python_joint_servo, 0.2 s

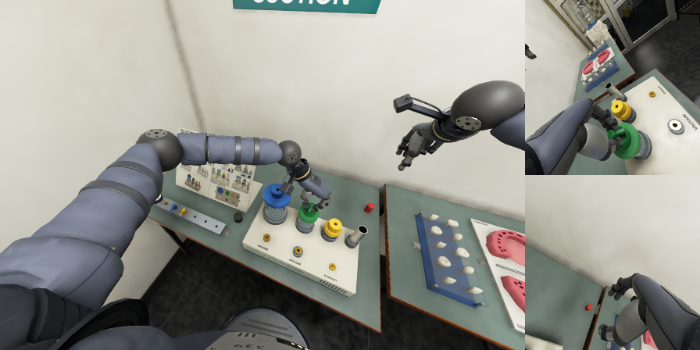R joints 112 60 -103 110 68 -80 72, 561 -299 1151, 0 0 -100, 94 -34 0, 52, tips 15 13 124, 24 80 126, 7 80 125, -10 40 66, -21 39 60. L joints 84 16 -98 87 103 -47 -33, 482 -86 969, 0 0 -100, 9 100 0, 8, tips 16 -33 124, 23 -54 125, 6 -60 126, -10 -43 56, -22 -42 51. Torso joints 761. Base. Camera 129 15 1473, 67 13 -73, 19 -98 0
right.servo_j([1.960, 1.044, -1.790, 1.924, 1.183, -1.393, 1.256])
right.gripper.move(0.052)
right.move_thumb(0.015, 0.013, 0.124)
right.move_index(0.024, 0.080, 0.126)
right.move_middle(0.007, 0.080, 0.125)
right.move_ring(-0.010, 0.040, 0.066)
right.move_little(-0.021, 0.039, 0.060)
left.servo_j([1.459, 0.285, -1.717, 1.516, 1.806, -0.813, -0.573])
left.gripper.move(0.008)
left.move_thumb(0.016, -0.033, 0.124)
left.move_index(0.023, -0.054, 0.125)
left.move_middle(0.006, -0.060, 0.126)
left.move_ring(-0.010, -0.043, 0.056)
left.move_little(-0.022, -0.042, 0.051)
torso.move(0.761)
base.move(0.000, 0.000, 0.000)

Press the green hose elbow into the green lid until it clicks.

right.servo_j([1.960, 1.044, -1.790, 1.923, 1.183, -1.393, 1.255])
right.move_thumb(0.014, 0.014, 0.125)
right.move_ring(-0.010, 0.041, 0.066)
right.move_little(-0.021, 0.039, 0.059)
left.servo_j([1.466, 0.290, -1.728, 1.531, 1.780, -0.792, -0.517])
left.gripper.move(0.000)
left.move_thumb(0.015, -0.048, 0.119)
left.move_index(0.023, -0.049, 0.123)
left.move_middle(0.006, -0.049, 0.122)
left.move_little(-0.021, -0.041, 0.051)
